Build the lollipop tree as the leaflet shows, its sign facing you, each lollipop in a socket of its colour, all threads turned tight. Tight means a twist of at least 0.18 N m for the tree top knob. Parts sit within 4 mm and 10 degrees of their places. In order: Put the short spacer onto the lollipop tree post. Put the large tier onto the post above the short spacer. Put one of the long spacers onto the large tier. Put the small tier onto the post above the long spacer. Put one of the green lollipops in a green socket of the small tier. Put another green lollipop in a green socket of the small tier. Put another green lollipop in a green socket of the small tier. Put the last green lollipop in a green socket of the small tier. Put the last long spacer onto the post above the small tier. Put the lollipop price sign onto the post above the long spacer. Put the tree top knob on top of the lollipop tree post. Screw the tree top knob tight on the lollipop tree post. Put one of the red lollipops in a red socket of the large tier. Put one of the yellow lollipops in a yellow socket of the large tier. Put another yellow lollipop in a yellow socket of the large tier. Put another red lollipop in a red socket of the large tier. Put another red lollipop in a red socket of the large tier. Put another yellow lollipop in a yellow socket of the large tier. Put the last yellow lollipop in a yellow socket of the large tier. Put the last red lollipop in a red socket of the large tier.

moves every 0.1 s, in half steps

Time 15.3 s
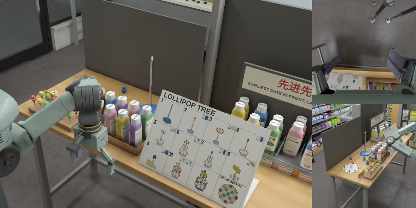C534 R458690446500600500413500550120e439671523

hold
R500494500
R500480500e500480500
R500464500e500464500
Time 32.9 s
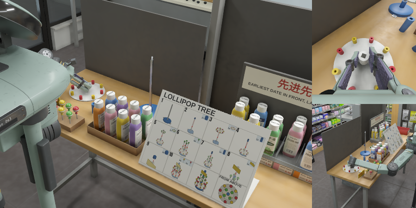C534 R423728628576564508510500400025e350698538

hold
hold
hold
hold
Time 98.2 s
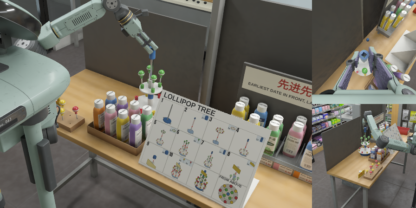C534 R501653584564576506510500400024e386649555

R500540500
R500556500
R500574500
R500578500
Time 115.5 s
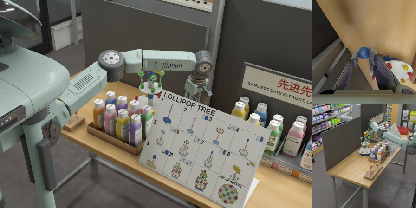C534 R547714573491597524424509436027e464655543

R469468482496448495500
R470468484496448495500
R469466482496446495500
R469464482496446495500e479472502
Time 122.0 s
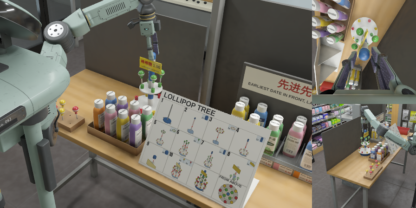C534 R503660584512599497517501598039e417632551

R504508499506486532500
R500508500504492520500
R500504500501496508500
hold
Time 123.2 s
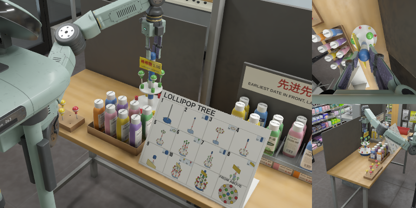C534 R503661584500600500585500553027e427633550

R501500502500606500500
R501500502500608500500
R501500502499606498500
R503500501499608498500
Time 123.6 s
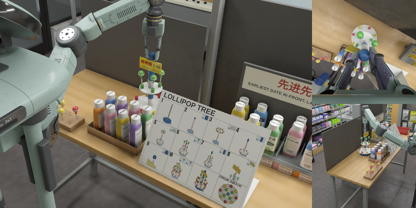C534 R503661584499600500597501475027e427636552

R503500501500610500500
R503500501499610498500
R503500501499610498500
R503500501499610498500
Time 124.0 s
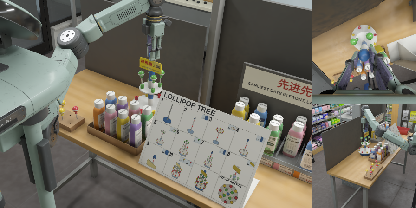C534 R503661584499600500547500412027e428638553

R504500500499608498500
R504500499499608498500
R504500499499608498500
R504500499498608501500e504500499
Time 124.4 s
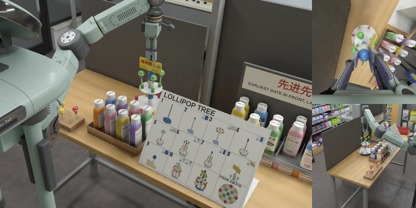C534 R503661585500600501468500405027e428640554

R504500499498610501500
R504500499497610499500
R503500497498610501500e502498499
R501500497498608501500
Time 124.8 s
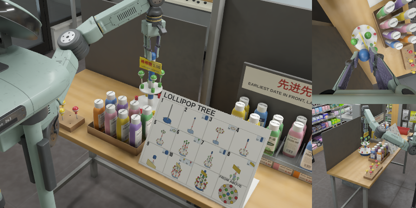C534 R503661585500600501409500459027e428640554

R501500497498608501500e504498499
R501500497498608501500
R501500497498608501500e504498499
R501500497499608503500
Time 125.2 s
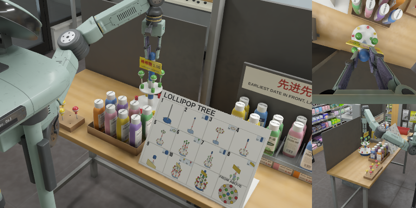C534 R503661585501600500408500539027e428640554

R501500497499602503511
R499500498501564502500e501494497
hold
hold
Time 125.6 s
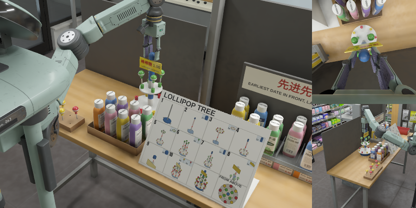C534 R503661584500600500429500571038e428640554

R500500500498492501500
R500500500498454501500
R500498500500414500500
R500498500502396499500
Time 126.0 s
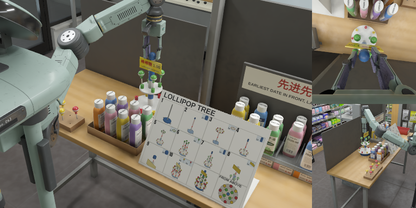C534 R503661584500600500406500534038e428639553

R500500500500390500500
R500502500500388500500
R500500500500388500500
R500498500500390500500
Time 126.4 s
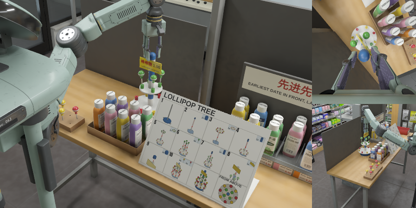C534 R503661584500600500412500453038e427636552

R500500500500392500500
R500500500500392500500
R500500500500394500500
R500500500500390500500
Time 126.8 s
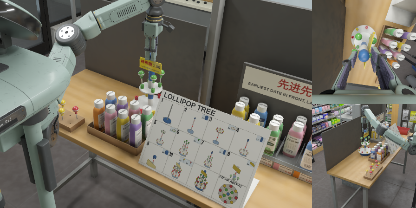C534 R503661584500600500474500404038e427634551

R500500500500388500500
R500500500500390500500
R500500500502390499500
R500500500500392500500e499494496
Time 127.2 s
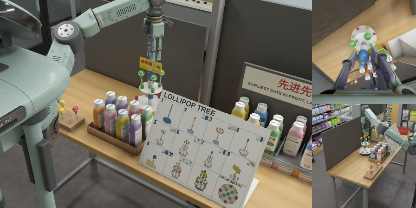C534 R503661584500600500554500416038e426631549

R500498500500392500500e500500500
R500500500500390500500
R500500500500390500500e500498500
R500500500500392500500e501504502
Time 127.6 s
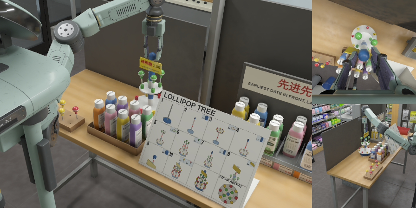C534 R503661584500600500598500482038e426630549

R500502500500390500500
R500500500500390500500e501502502
R500498500500390500500
R500500500500392500500e502498499
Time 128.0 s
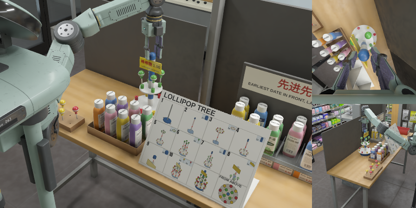C534 R503661584500600500579500561038e426630549

R500500500500390500500e501506504
R500500500500392500500
R498502501500400500500
R500500500500438500500
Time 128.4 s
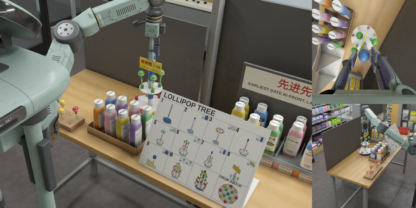C534 R503661584500600500516500599038e426630548

hold
hold
R500500500500500500500
hold
R500500500500502500479
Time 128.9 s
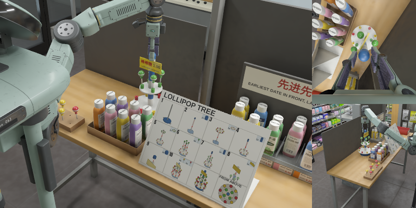C534 R503661584500600500512500599038e426629548

R500500500500506500500
R500500500500518500500
R500500500500554500500
R500500500500588500500
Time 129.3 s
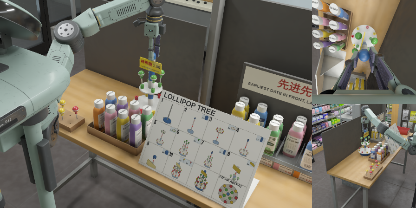C534 R503661584500600500540500591028e426630548

R500500500500606500500
R500500500500606500500
R501500502500608500500
R501500502500608500500
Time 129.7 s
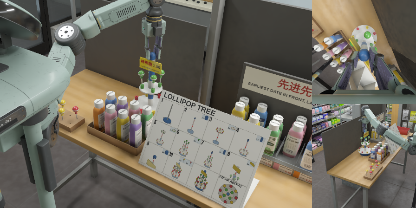C534 R503661584500600500594500535028e426633550

R501500502500608500500
R501500502500610500500
R503498501500608500500
R503498501500606500500
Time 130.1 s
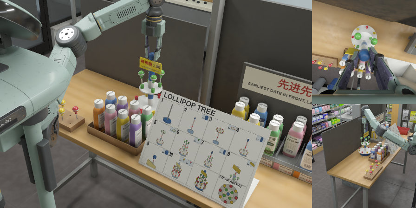C534 R503661584499600500589500455028e427636552

R503498501500610500500
R503498501499608498500
R503498501499608498500
R504498500499608498500
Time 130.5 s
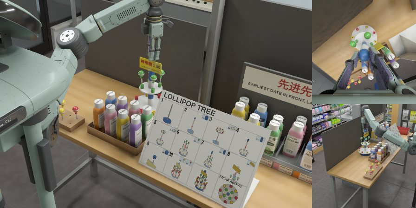C534 R503661584500600500528500404028e427638553

R504498499500608500500
R504498499498608501500
R504498499498610501500
R504498499497610499500e504502500
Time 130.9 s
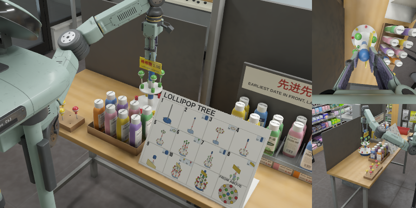C534 R503661585500600501449500414028e428640554

R504498499497606499500
R503498497498610501500e501498497
R501498497498608501500
R501498497498608501500e504498499
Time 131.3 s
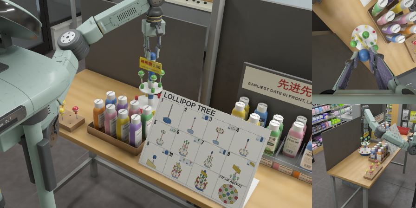C534 R503661585500600501402500479028e428640554

R501498497498610501500
R501498497498606501500e504498499
R501498497499608503500
R501498497501602502510e503496497
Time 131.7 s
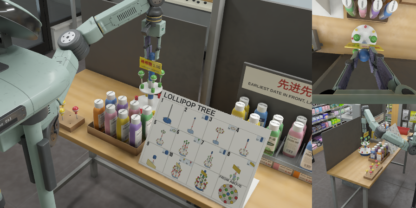C534 R503662585501600500417500556028e428641554

R499498498501564502500
R499498498501524502500
hold
R501500502498492501500
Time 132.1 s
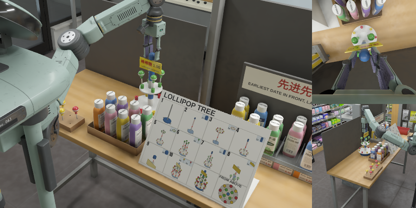C534 R503661584500600500429500570038e428640554

R500500500498452501500
R500500500500412500500
R498500501502396499500
R498500501500390500500
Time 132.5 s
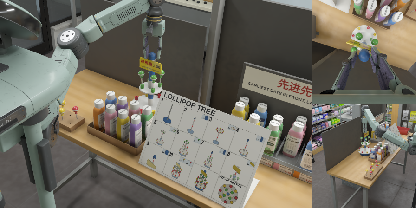C534 R503661584500600500401500514038e428639553

R500500500500390500500
R502500499500390500500
R500500500500392500500
R500500500500390500500
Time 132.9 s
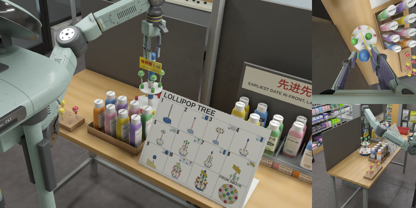C534 R503661584500600500423500436038e427636552

R500500500500392500500
R500500500500390500500
R500498500500394500500
R500500500500390500500
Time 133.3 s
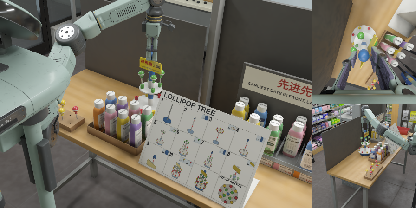C534 R503661584500600500494500400038e427634550

R500500500500392500500
R498500501500390500500
R500500500502390499500
R500500500500392500500e499496498
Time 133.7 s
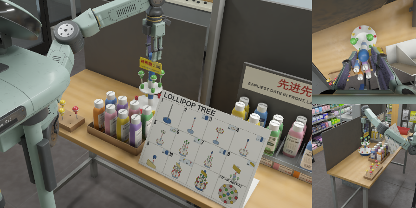C534 R503661584500600500570500428038e426630549

R500498500500392500500
R500500500500390500500e501502502
R500500500500392500500
R500502500500390500500e499498498
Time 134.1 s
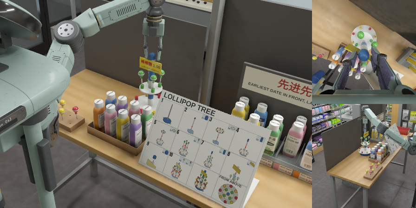C534 R503661584500600500600500503038e426630549

R500500500500392500500e501506504
R500500500500390500500
R500500500500392500500e499498498
R500498500500390500500e501504502
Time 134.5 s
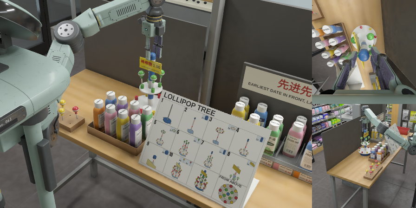C534 R503661584500600500565500576038e426630549

R500500500500390500500
R500502500500398500500
R500500500500438500500
R498498501500480500500
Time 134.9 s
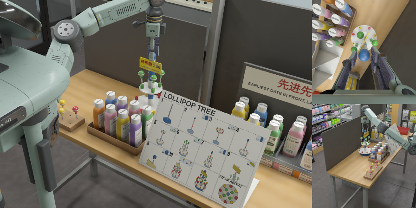C534 R503661584500600500512500599038e426629548

hold
R500500500
R502500499500502500479
R500500500500506500500
